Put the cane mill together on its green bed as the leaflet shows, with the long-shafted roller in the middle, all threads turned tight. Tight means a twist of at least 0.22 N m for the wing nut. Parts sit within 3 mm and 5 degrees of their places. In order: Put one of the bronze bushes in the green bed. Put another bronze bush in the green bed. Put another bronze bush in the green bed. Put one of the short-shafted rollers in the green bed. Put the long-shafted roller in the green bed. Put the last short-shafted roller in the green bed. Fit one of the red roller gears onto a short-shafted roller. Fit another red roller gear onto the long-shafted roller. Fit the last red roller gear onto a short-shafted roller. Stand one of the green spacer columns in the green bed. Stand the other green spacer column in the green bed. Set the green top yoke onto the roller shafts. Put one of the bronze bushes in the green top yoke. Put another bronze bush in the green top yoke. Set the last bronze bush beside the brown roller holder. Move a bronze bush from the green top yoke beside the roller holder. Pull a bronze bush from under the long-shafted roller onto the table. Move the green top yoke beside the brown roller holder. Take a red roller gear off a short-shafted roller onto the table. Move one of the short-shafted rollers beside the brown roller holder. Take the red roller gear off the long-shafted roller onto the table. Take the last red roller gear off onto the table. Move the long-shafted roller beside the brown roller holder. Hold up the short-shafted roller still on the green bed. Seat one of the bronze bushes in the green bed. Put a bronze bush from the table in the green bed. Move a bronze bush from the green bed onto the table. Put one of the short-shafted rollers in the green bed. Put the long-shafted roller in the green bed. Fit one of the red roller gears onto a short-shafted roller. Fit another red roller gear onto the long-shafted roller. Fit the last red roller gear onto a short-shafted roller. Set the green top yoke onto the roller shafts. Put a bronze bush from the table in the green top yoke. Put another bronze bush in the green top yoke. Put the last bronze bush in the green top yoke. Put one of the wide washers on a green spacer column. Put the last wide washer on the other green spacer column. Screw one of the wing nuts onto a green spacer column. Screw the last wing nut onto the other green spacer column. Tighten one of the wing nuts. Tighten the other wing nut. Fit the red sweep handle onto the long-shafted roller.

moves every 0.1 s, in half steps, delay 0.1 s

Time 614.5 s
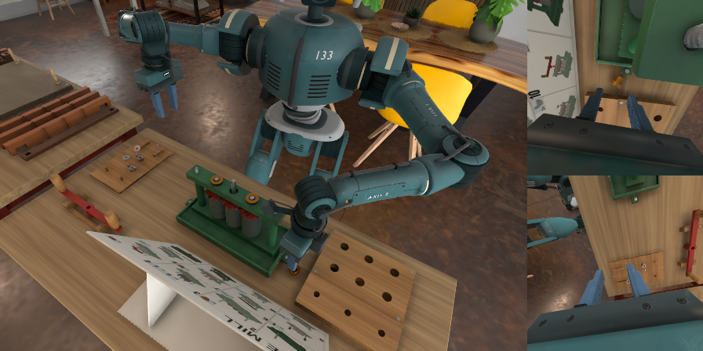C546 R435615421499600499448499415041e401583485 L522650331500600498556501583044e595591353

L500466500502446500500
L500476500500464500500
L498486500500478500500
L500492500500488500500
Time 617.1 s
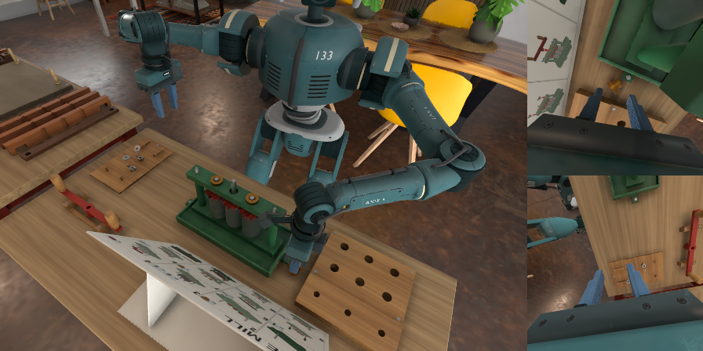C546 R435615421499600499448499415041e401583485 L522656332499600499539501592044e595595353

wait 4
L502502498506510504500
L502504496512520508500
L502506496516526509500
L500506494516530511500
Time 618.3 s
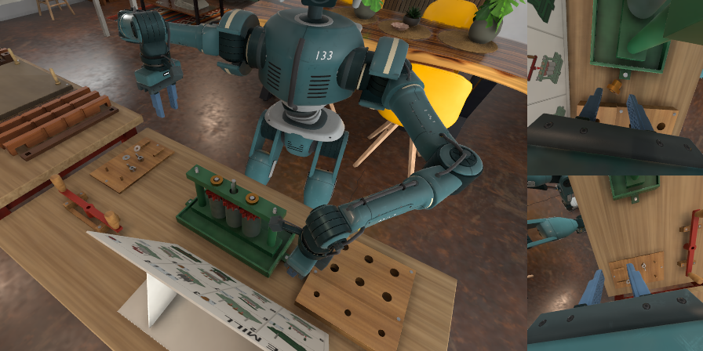C546 R435615421499600499448499415041e401583485 L523658331490598519565492576044e596599354

L500504494515528519500
L500506496515528519500
L500508496515528519500
L500512498515528519500
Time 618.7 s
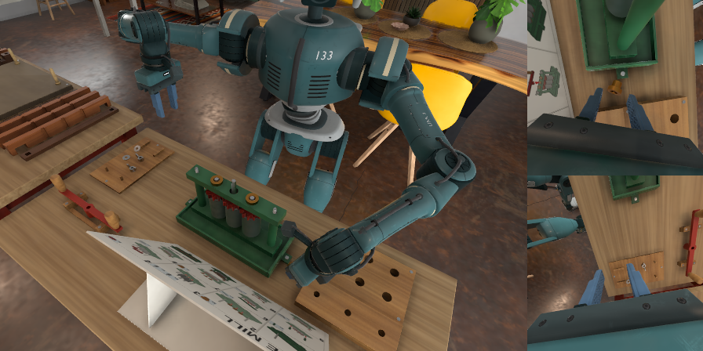C546 R435615421499600499448499415041e401583485 L523659329482593533580494559044e594602354

L498518502511522518500e486510501
L496520506506516514500
L496522508
L494522510502502502500
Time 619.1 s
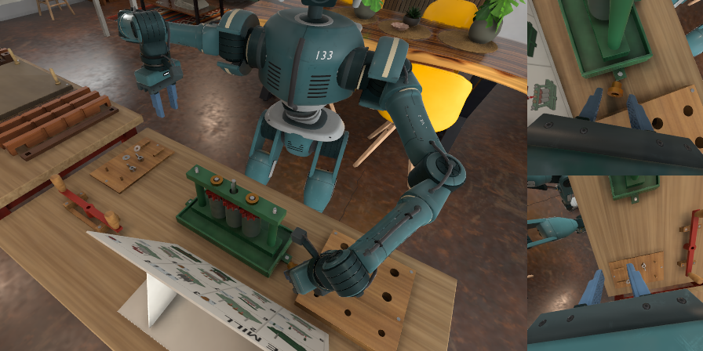C546 R435615421499600499448499415041e401583485 L522662330478587544590500544044e591605355

L494516508
L498512506
hold
L500502500
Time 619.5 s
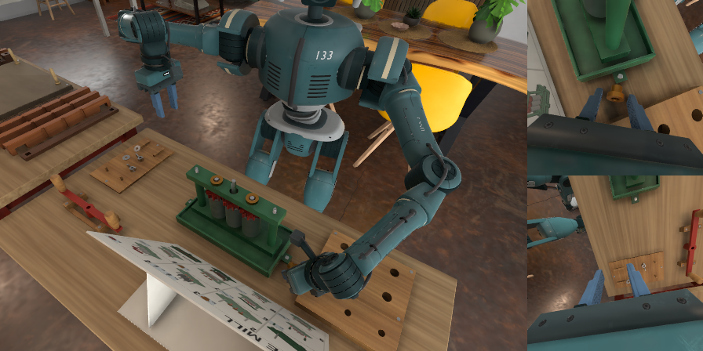C546 R435615421499600499448499415041e401583485 L521666332477586546590501544044e591607355

hold
hold
L500500500500500500460
L500500500500500500460
L500500500500500500460
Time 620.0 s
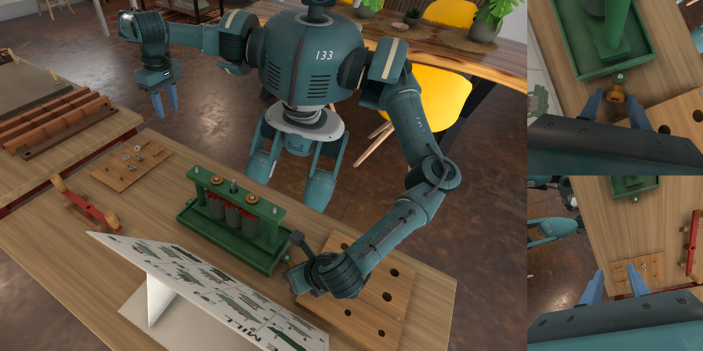C546 R435615421499600499448499415041e401583485 L521666332477586546590501544039e591607355

L500500500500500500466
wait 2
L500498500
L500488502498502500500
L504476506496502498500
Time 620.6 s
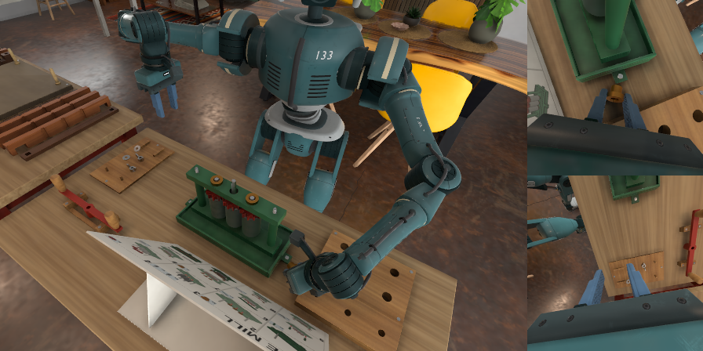C546 R435615421499600499448499415041e401583485 L521666332477586546590501544029e591607355

L519474519486504495500
L533478531478510489500
L539482537472514487500
L539484537472516489500
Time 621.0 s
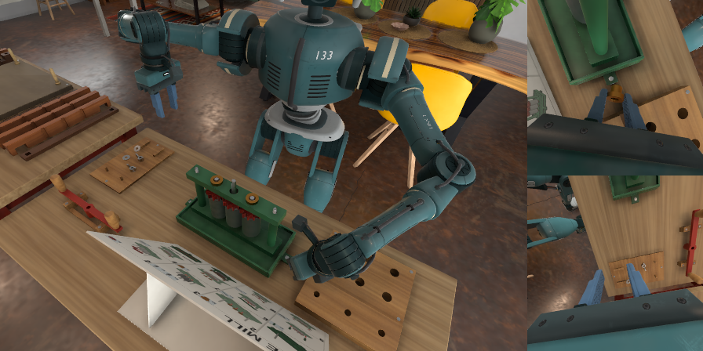C546 R435615421499600499448499415041e401583485 L525662335483591537592501540029e598604355

L537488537472518489500
L535488535470520489500
L531492531470520491500
L527494529470520493500e528478507
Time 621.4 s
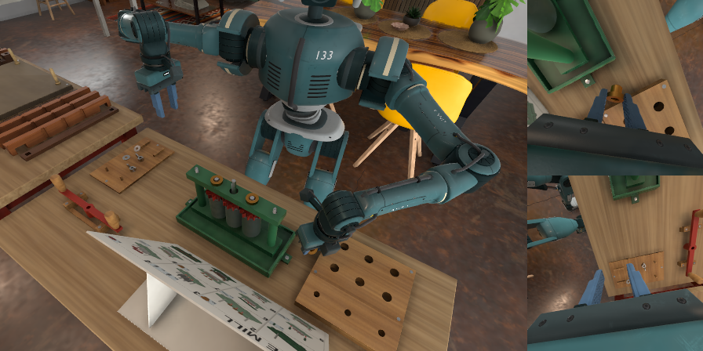C546 R435615421499600499448499415041e401583485 L533659343494598517596501527029e608599357

L523496529472522493500e520482505
L519498529472522493500
L517500525470522495500
L513502524470524497500
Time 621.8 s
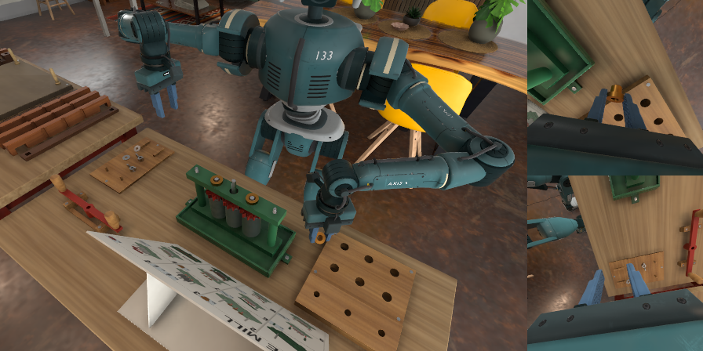C546 R435615421499600499448499415041e401583485 L539658349500600495599501511029e614596359

L509504524472524499500
L507506522472524501500
L505508520472522501500
L503510520472522503500
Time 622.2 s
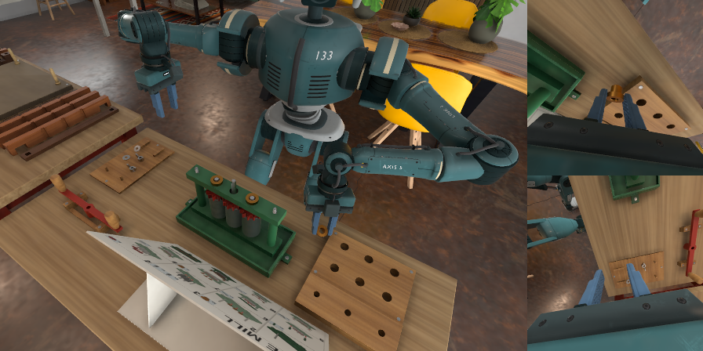C546 R435615421499600499448499415041e401583485 L541659354498596472600501493029e617597360

L499512518472524503500
L497512516474524505500
L493512514474524507500
L492512512474524507500
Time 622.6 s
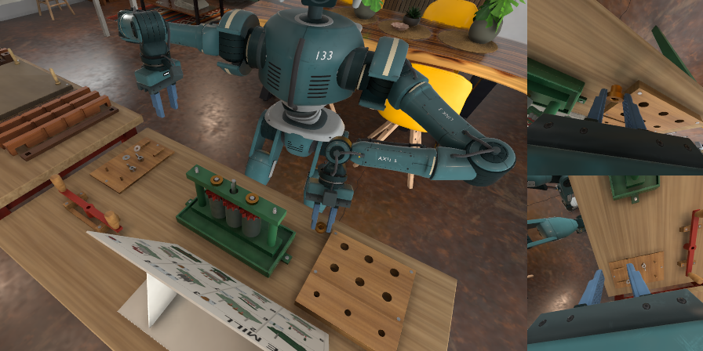C546 R435615421499600499448499415041e401583485 L541661359487587453596500473029e619601362

L492512510476522507500
L492510508480520509500
L492508506486516506500
L496504504492510504500
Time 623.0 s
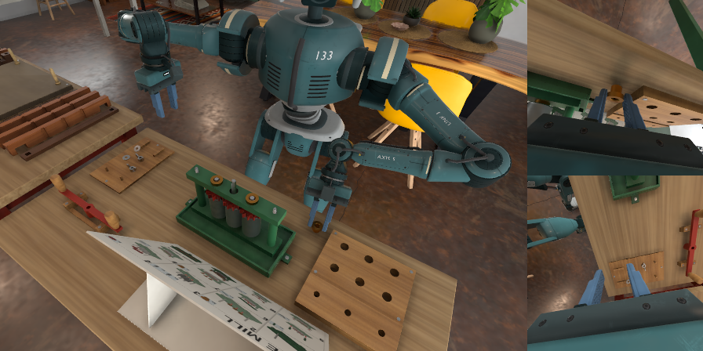C546 R435615421499600499448499415041e401583485 L539664361475578443592500460029e620604364

L498500502496504502500
L500500500498500500500
hold
hold
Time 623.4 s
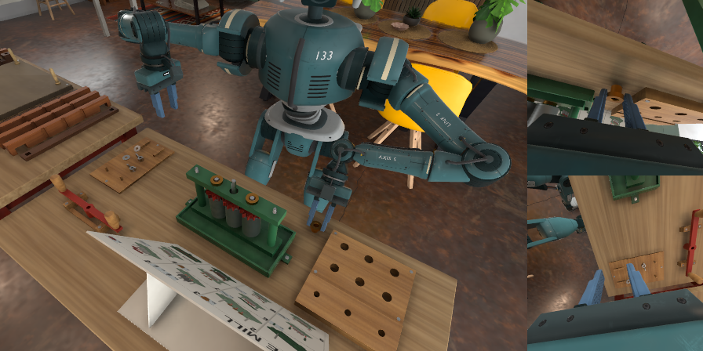C546 R435615421499600499448499415041e401583485 L538664361471575441590500456029e621605364

hold
L500502500
L500504500
L500506500
L500508500
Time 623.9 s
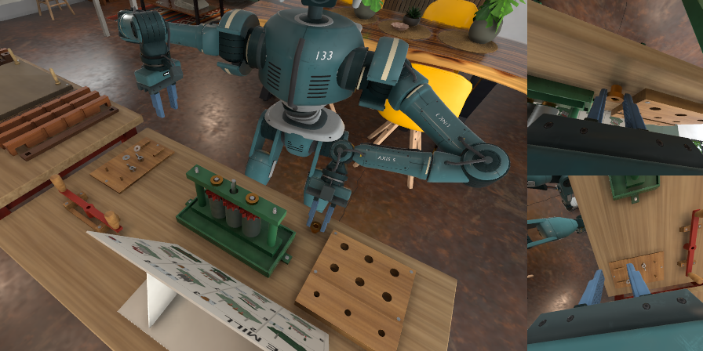C546 R435615421499600499448499415041e401583485 L538665361471575441590500456029e621605364

L500508500
L500500500
hold
hold
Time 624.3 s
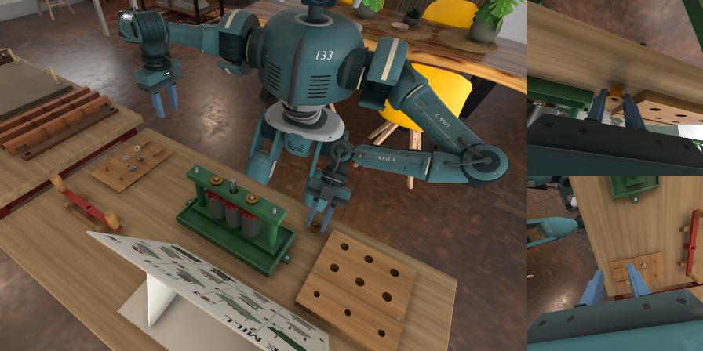C546 R435615421499600499448499415041e401583485 L538665361471575441590500456029e621605364

hold
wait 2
L500500500500500500515
hold
hold
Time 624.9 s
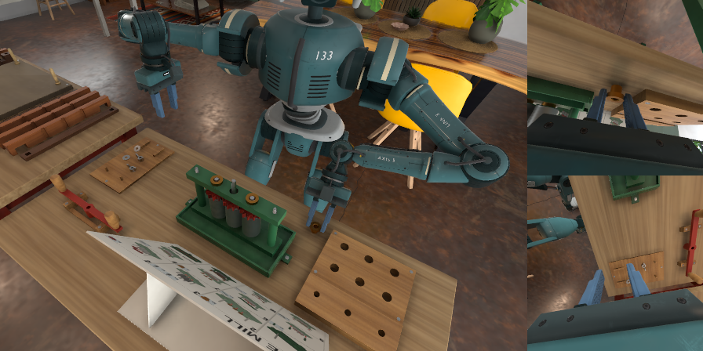C546 R435615421499600499448499415041e401583485 L538665361471575441590500456035e621605364

hold
L500496498502500498500
L500490500508500496500
L500484500516500493500
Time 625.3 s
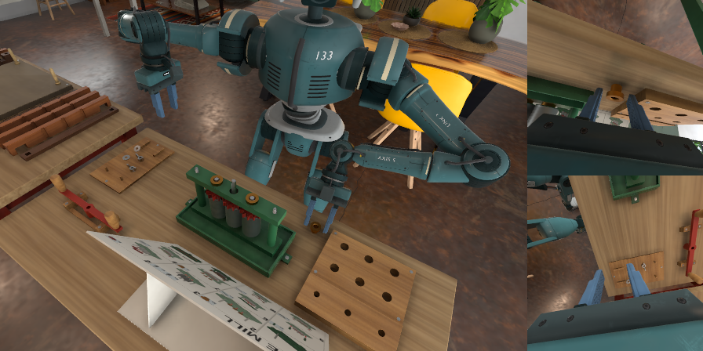C546 R435615421499600499448499415041e401583485 L538664361472576442590499456044e621605364

L500484502526498489500
L500484502530498487500
L500488502532498487500
L500490502532498487500
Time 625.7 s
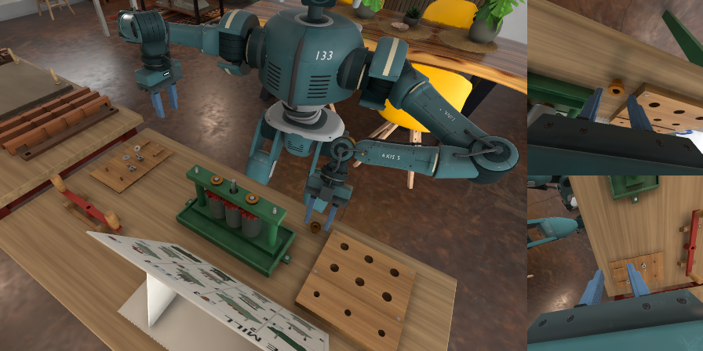C546 R435615421499600499448499415041e401583485 L538661361479588457590500457044e621599363

L500490502532498487500
L500492502530496487500
L500492502529496485500
L500490502529498485500
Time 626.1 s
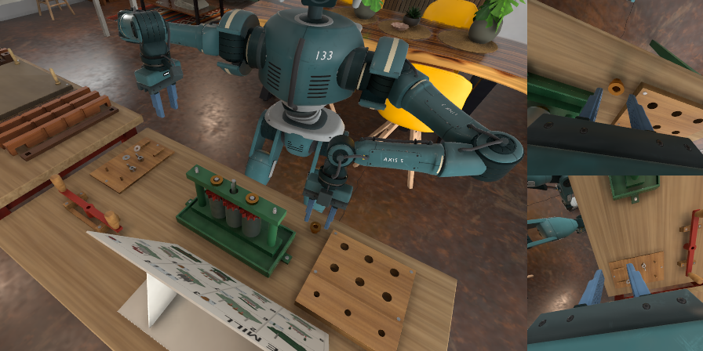C546 R435615421499600499448499415041e401583485 L539659362490597478591500459044e618595361

L500490502528498487500
L500492504524498491500
L500496502516498493500
L500498500508498496500
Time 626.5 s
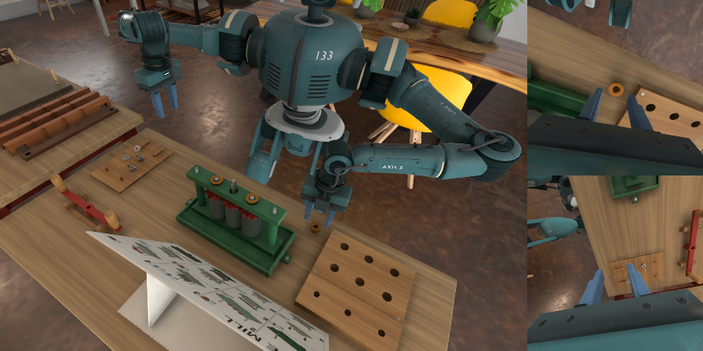C546 R435615421499600499448499415041e401583485 L539657362498600496592500460044e615593359

L500498500
hold
L500500500500500500500
hold
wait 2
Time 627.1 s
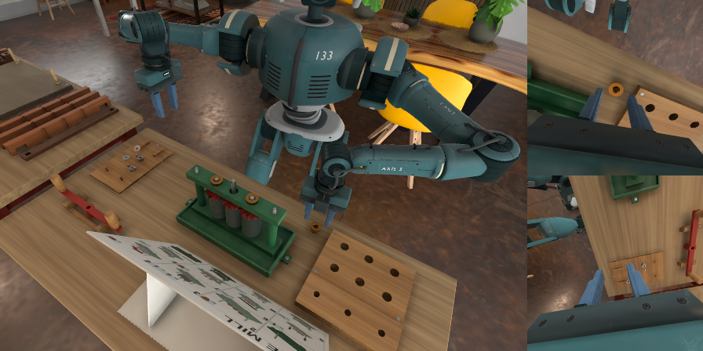C546 R435615421499600499448499415041e401583485 L538657362500600499592500461044e614593358

hold
L502514500
L504526502
L504532500
L502532500
